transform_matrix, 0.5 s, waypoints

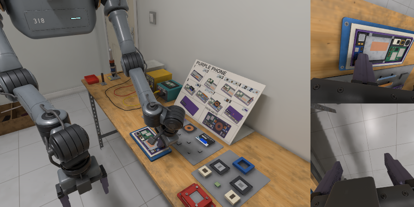R 598 -102 99, 0 0 -100, 0 -100 0, 94. L 473 234 31, -39 -1 -92, -92 -2 39, 0. Base. Camera 973 -103 603, -73 45 -52, 53 85 -1
right matrix: 1.000 0.000 0.000 0.598 0.000 -1.000 0.001 -0.102 0.000 -0.001 -1.000 0.099; gripper: 0.094
left matrix: 0.022 -0.919 -0.394 0.473 -1.000 -0.021 -0.007 0.234 -0.001 0.394 -0.919 0.031; gripper: 0.000
base: 0.000 0.000 0.000

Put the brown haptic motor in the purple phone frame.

right matrix: 1.000 0.000 0.000 0.598 0.000 -1.000 0.000 -0.103 0.000 0.000 -1.000 0.099
left matrix: 0.021 -0.927 -0.375 0.474 -1.000 -0.019 -0.010 0.233 0.002 0.375 -0.927 0.038
